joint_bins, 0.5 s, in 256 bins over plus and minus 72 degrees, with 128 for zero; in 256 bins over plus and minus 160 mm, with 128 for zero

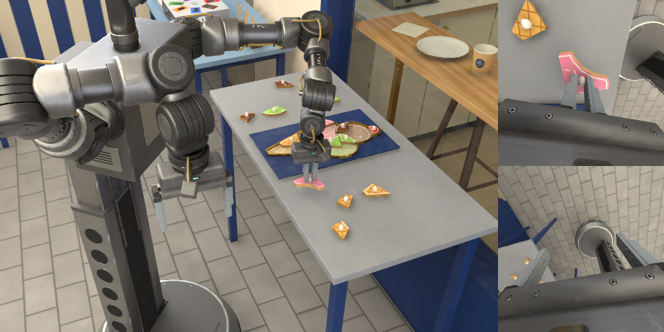R joints 157 45 -137 117 -79 41 -163, 410 -381 1284, 0 0 -100, -77 -64 0, 110. L joints 89 34 -113 111 -68 -9 -76, 461 242 922, 0 0 -100, -88 -48 0, 13. Torso joints 827. Base. Camera 778 -1008 1945, -30 73 -61, 93 36 -3

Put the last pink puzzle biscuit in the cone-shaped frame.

129 128 128 127 127 129 127 255 131 159 127 125 127 131 152 27 125 128 128 128
